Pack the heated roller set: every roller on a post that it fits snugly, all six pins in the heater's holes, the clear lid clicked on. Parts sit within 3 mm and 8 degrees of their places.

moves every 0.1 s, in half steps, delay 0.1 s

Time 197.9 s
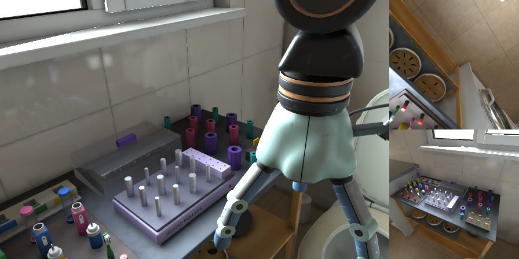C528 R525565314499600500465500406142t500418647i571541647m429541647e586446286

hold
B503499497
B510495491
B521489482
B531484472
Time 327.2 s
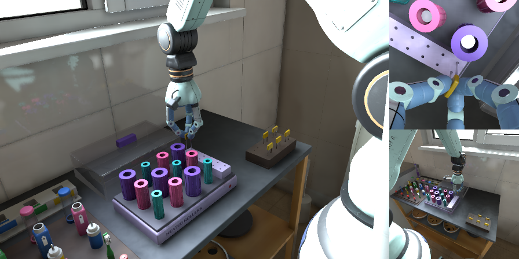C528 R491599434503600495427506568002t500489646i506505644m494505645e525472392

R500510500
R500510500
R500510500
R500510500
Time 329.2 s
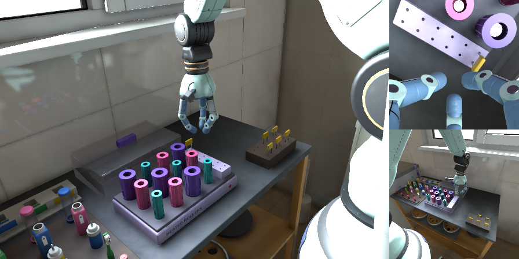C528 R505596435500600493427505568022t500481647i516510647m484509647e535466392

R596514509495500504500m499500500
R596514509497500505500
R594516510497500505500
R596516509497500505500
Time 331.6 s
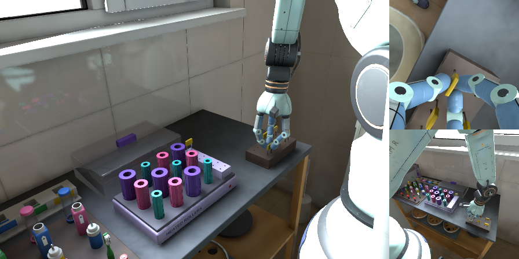C528 R548612440492599487427503569008t500485647i508505648m490506646e554473408

Rt500507497i496497497m505496498
Rt500513495i492494493m512493494
Rt500516492i487490489m517490490
Rt500514493i486490489
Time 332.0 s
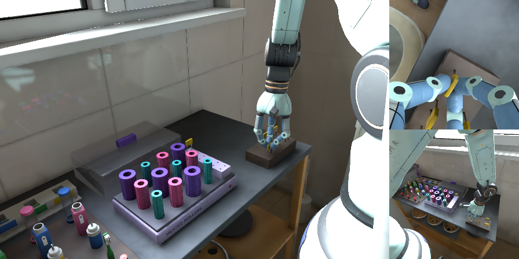C528 R548612440492599487427503569003t500488646i505505646m493505645e554473408

hold
hold
R500486500
R500470500
R500456500
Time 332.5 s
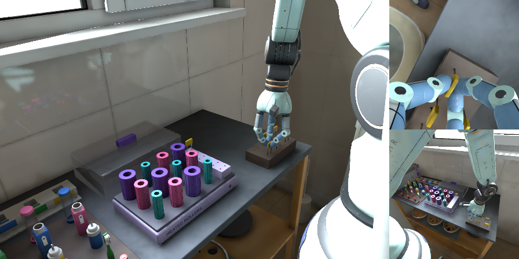C528 R548609440492599487427503569002t500488646i505505646m494505645e554471406

R500450500
R497446500
R490446498
R464458494
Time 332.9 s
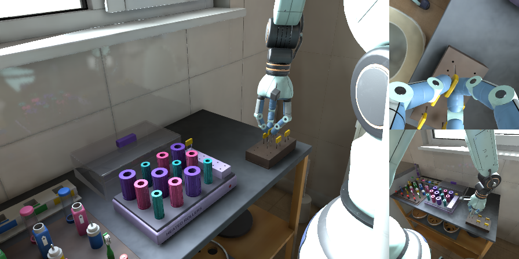C528 R547597440492599487427503569002t500488646i505505646m494505645e555464398

R433472488499500498500
R412486485
R406494484497500500500
R403496484
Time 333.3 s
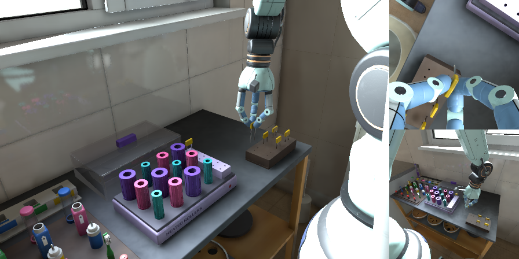C528 R530593436493599486427504569002t500488646i505505646m494505645e547462394

R402498482
R399498482500500500500
R402498482
R406500484497500500500
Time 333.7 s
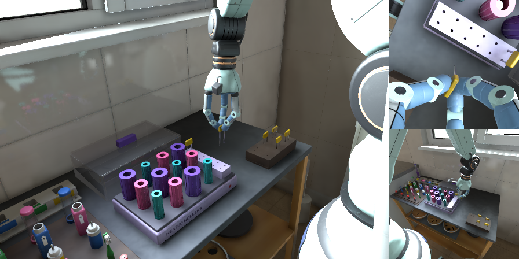C528 R508593432494599486427505569002t500488646i505505646m494505645e538464391

R416502487
R443512490
R473520496
R492516499
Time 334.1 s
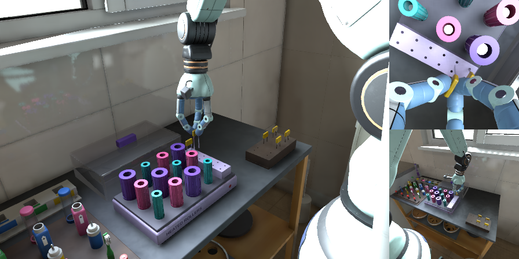C528 R496595430494599485428506569002t500488646i505505646m494505645e531468392

R499508498
hold
R500500500
hold
hold
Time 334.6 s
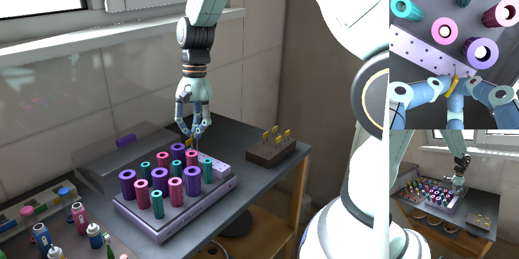C528 R495596430493599485428506569002t500488646i505505646m494505645e531468392

hold
R500502500502498499500
R500506500502498496500
R498508501
R498508501500498497500
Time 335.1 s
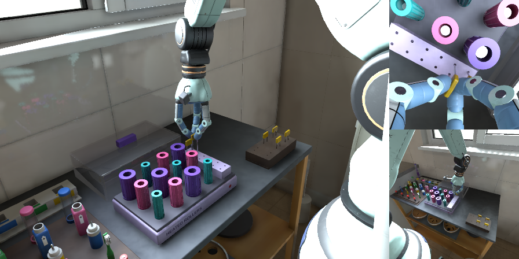C528 R495597430495599485427507568002t500488646i505505646m494505645e530469393

R500510500
R500512500
R500510500
R500510500
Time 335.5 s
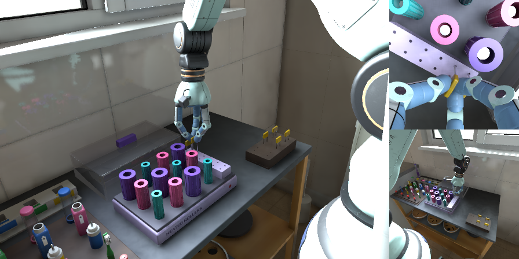C528 R495599430496599485427507567002t500488646i505505646m494505645e529470394

R500510500
R500510500
R500510500
R500510500
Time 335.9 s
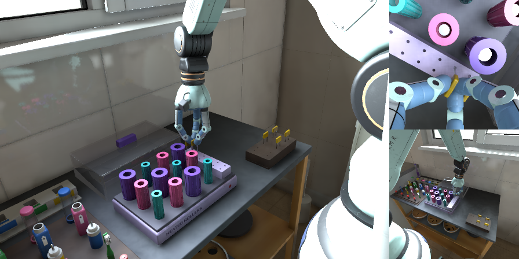C528 R495602430496599485427507567002t500488646i505505646m494505645e529471395

R500510500t500509495i492493493m508494494
R500510500t500501498i501499498m499499499
Rt500496500i508503500m493503501
Rt500496500i509503501m492503502
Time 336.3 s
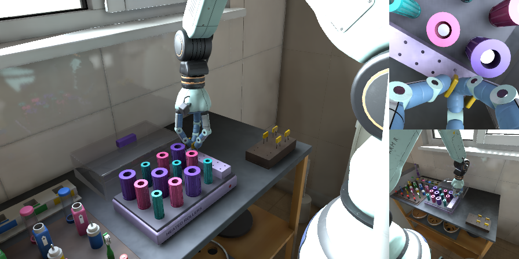C528 R495604430496599485427507567006t500486646i507506645m492506645e528473395

Rt500496501i509503502m491503503
Rt500498501i505502502m496502502
Ri501501500m499500500
R500498500i501500501
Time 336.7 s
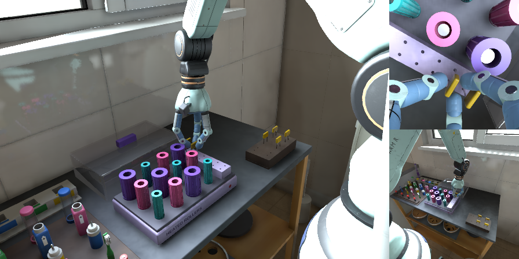C528 R495603430496599485427507567018t500483647i514508646m485509647e528472395

R500486500
R504470502
R519458507
R538456518502500499500t500498499i502501499m497502500
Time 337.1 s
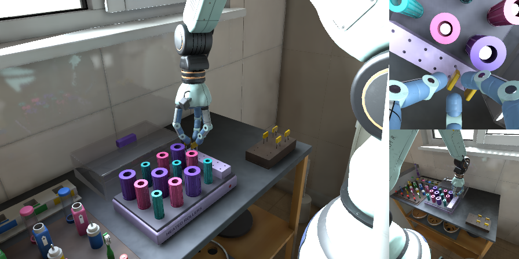C528 R497598431496599486427507568018t500483647i515508647m486508646e531469393

R561478530506500498500
R580504537506500498500t500498500
R588516544505500496500i501501500
R588516544506500495500
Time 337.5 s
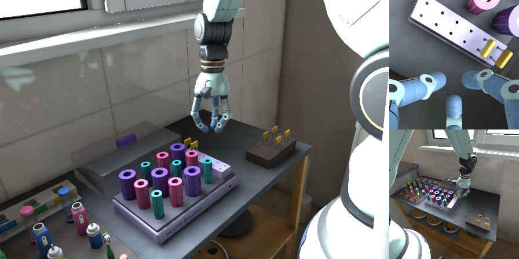C528 R513596439497599489427505568023t500481647i517509646m483510646e538467395

R589516541506500495500
R586516541507500496500
R587518542507500496500
R587518542506500495500
